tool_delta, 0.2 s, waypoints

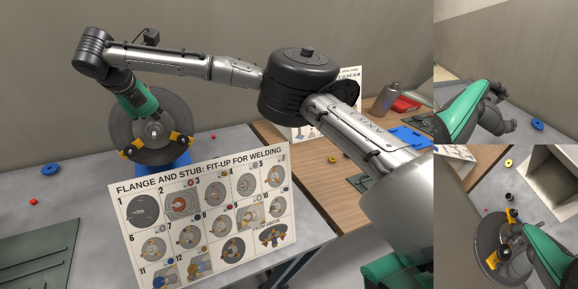R -197 259 486, -31 43 85, 53 82 -22, 49, tips 15 15 124, 23 79 125, 6 79 125, -10 40 65, -21 39 59. L -640 401 254, -3 51 86, 90 38 -19, 52, tips 16 -13 124, 24 -80 125, 6 -81 125, -10 -40 66, -21 -39 60. Base. Head -18 40. Camera 564, 1 66 75, 100 -1 0

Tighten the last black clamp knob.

R499499501500501443499t500500500i500500500r500500500l501500500 L500500500500500500501t500500500i500500500m500500500r500500499l499500499 B500500500
